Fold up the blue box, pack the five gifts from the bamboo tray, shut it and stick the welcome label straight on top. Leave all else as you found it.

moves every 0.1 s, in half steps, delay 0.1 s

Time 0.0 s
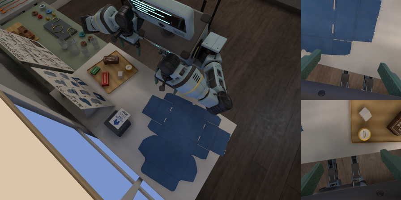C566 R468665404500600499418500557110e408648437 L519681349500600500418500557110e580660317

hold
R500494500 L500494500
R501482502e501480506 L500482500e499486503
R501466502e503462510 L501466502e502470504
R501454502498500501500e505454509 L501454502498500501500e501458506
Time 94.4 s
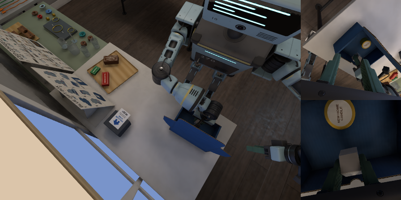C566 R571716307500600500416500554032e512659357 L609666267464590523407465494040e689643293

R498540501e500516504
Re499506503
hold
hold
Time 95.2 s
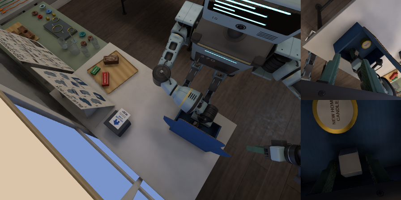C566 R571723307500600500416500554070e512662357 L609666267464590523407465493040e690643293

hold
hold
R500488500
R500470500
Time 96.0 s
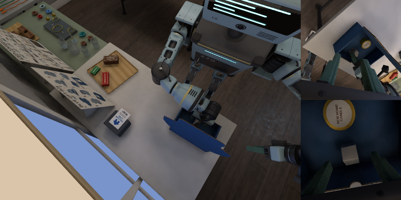C566 R571708307500600500416500554075e511654357 L609666267464590523407465493040e690643293

R481436510498502501500e478466509
R443470533497506504500e443482530
R414492547497510504500e418492550
R407498551497512504500
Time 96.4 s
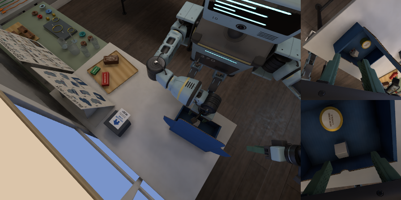C566 R560700313498600498418500557075e500649363 L609666267464590523407465493040e690643293

R408496548496512505500
R409496550496510505500
R412496551497510504500
R409496555497510504500e435492577
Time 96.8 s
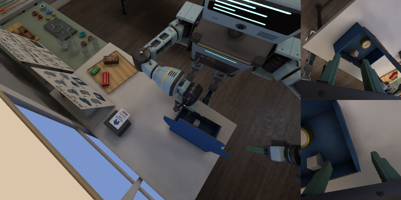C566 R539699324495600495423500564075e484649378 L609666267464590523407465493040e690643293

R412498556496510502500e438492584
R416498560496510502500e444496591
R417500566497512504500e449498597
R416502576500518504500e455498603
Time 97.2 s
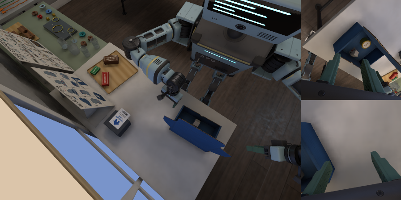C566 R518698339492599492430501571075e471648398 L609666267464590523407465493040e690643293

R417504582500520504500e463500610
R417504587499520503500e469500622
R420504588499518503500
R420506589501518502500
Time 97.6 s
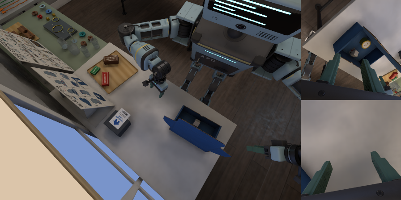C566 R499699358489599492441500581075e464648425 L609666267464590523407465493040e690643293

R421504587501518502500
R421506587501518502500
R420504588499518503500
R420504585500518504500
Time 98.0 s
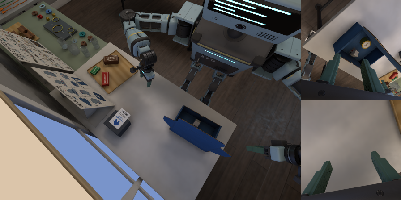C566 R483700375487599493452500587075e466647453 L609666267464590523407465493040e690643293

R420504585500518504500
R421506587499516503500
R420506588499516503500
R419504586499518503500e547498577
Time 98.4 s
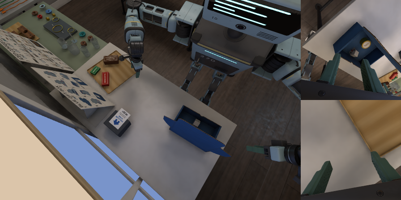C566 R466702394484599494463499593075e476645475 L609666267464590523407465493040e690643293

R420504588499518503500e548504570
R421504587499518503500
R420504585499518503500
R420506585501518502500
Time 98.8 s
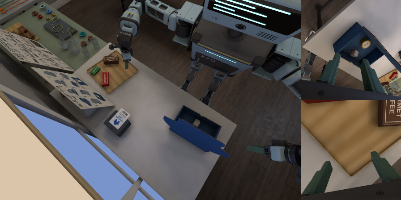C566 R447703414482598496476500597075e486645488 L609666267464590523407465493040e690643293

R419506586499518503500e529500530
R420506588500518504500e523504522
R437502569499514503500
R471500531
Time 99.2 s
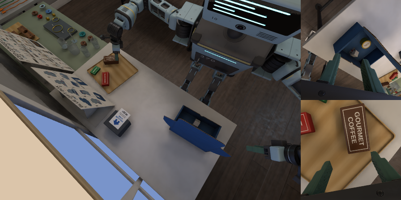C566 R431704432480598498489500599075e491645493 L609666267464590523407465494040e690643293

hold
R501500497501500502500
hold
R488514499
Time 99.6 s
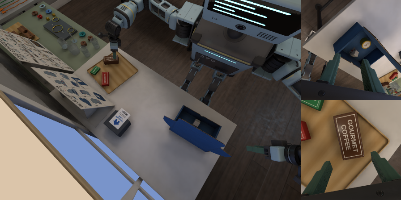C566 R430704433479598498489500599075e491645494 L609666267464590523407465493040e690643293

R468538499500502500500
R457554496500504500500
R458556497
R468550499500502500500
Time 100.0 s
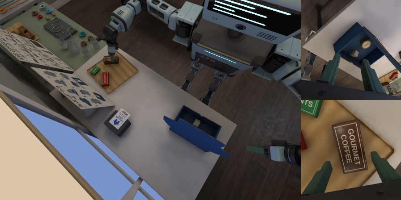C566 R422714432480598498491500600075e486645488 L609666267464590523407465493040e690643293

R481546499
R490532498
R496514502
hold
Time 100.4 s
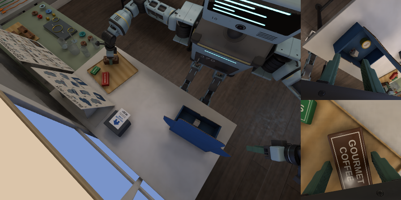C566 R419721432480598498492500600075e483645486 L609666267464590523407465494040e690643293

hold
hold
R500500500500500500496
hold
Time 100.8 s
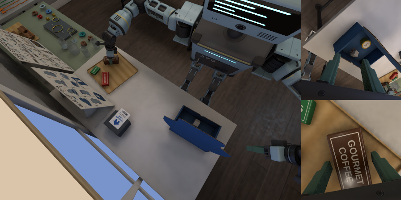C566 R419721432480598498492500600071e483645486 L609666267464590523407465493040e690643293

R500500500500500500496
hold
R500500500500500500496
hold
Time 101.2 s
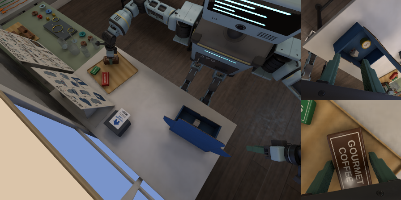C566 R419721432480598498492500600063e483645486 L609666267464590523407465493040e690643293

R500500500500500500496
hold
R500500500500500500496
hold
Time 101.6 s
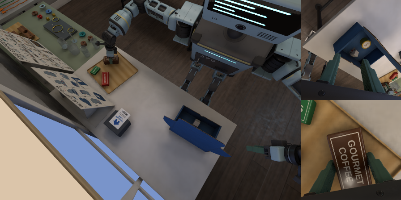C566 R419721432480598498492500600056e483645486 L609666267464590523407465493040e690643293

R502500499500500500496
hold
R501476497
R502434495e511500512
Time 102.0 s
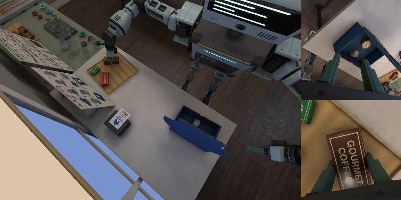C566 R419719432480598498492500600056e484645486 L609666267464590523407465493040e690643293

R520418478500496500500e512506514
R549434452500490500500
R569460430500484500500
R582482419500482500500
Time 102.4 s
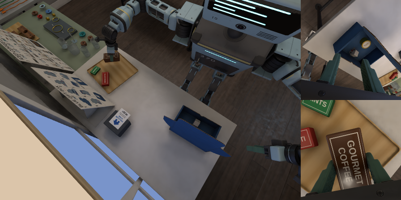C566 R429705422479598497485500599056e485645488 L609666267464590523407465493040e690643293

R589492415500480500500
R589494415500480500500
R588492413499482498500
R586492414499482498500
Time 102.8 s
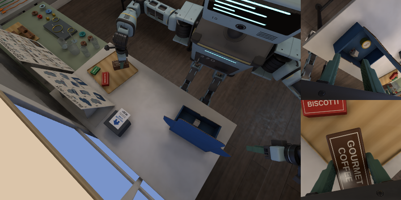C566 R448703403480598494471500596056e480645482 L609666267464590523407465494040e690643293

R587494416500480500500
R589494415500480500500
R587492416500482500500
R588492413499482498500
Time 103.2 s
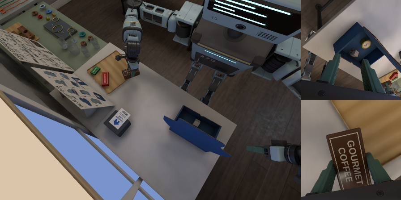C566 R468701385481598491457500590056e471646467 L609666267464590523407465494040e690643293

R586492414499482498500e462504398
R587492416500480500500e468498388
R585492417500480500500
R587494416500480500500
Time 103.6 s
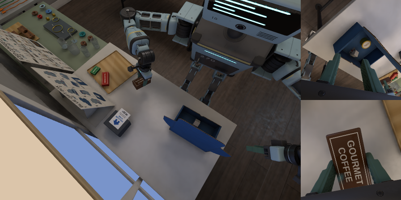C566 R487700366482598489445500583056e464647443 L609666267465591523407465493040e689643293

R588492413499482498500
R586492414499482498500e507496372
R586492414500480500500e517494374
R587492416498480501500e530496376
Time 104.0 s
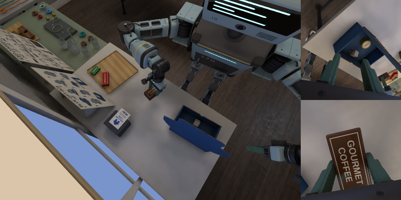C566 R509698344485598486432499573056e466647414 L609666267464590523407465494040e689643293

R586494419500482500500e538498383
R584494420499484498500e543496394
R584496424497486499500e550498401
R583498429498490501500e555500408
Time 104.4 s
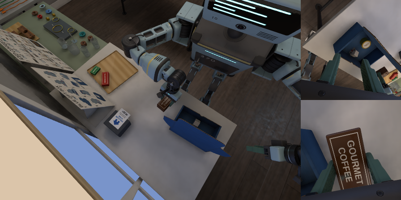C566 R526697329486598485424500565056e475646389 L609666267464591523407465494040e690643293

R582500432500492500500e561500414
R582500432499494498500e566498420
R580500433497494499500e570498427
R583500434498494501500e576500430
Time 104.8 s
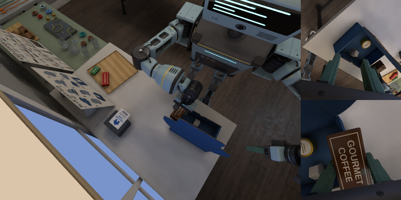C566 R547697312487598484421500561056e490646371 L609666267464590523407465494040e690643293

R583500434500492500500e583500434
R582500432499492498500e583500443
R582500432497494499500e587500450
R584502433498494501500e594500455
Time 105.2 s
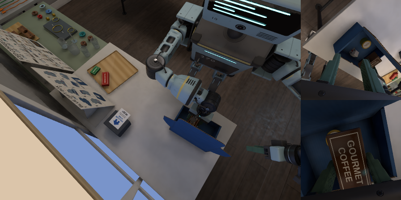C566 R563697300488598484418500557056e509646357 L609666267464590523407465493040e690643293

R577518439498494501500e592508461
R562546450497494499500e577524471
R539570466e552538484
R515584485e525544496
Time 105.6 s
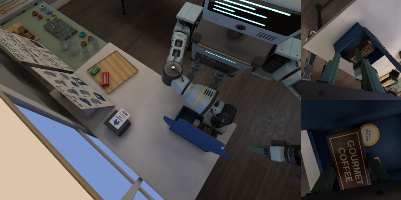C566 R578709288489598483416500554056e527651351 L609666267464590523407465493040e689643293

R501582497
R498564501
R498542501
R500516500
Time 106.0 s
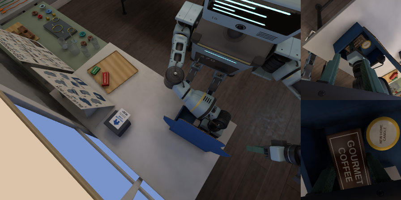C566 R578721288489598482416500554056e528659351 L609666267464590523407465494040e690643293

hold
hold
R500506500500500500514
R500506500500500500511
hold
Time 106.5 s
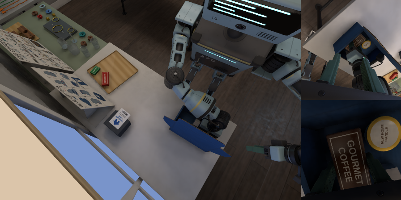C566 R578721288489598482416500554069e528659351 L609666267464590523407465493040e690643293

hold
R498496501
R498482501
R499464498
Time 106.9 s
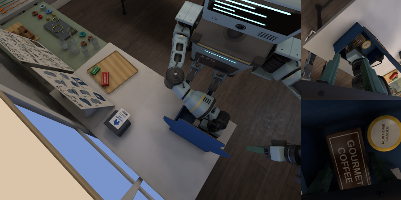C566 R578720288489598482416500554067e528658351 L609666267464590523407465493040e690643293

R499444498
R500430500
R500426500e496454497
R493432504502500499500
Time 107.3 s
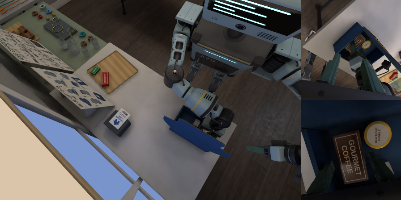C566 R578708288489598482416500554067e527651351 L609666267464590523407465493040e690643293

R462456527505498497500
R428484552507494496500
R410496561509494495500
R409498564509494495500e403498547
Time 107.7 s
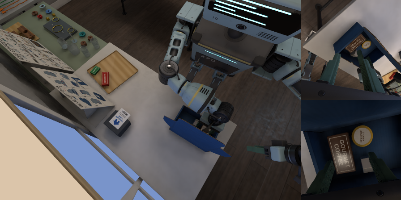C566 R567700296491598485414500552067e511649356 L609666267464590523407465493040e690643293

R412498564510494497500
R410498565512494496500
R410498565511494494500
R411498563509494495500
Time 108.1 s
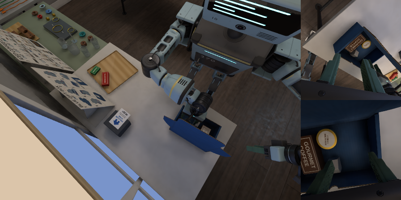C566 R545699311496600492412500547067e492649369 L609666267464590523407465493040e690643293

R411498563509496495500e430498573
R412498564511496494500e435496577
R411498563510494497500e442498578
R411500563508494498500e448502582
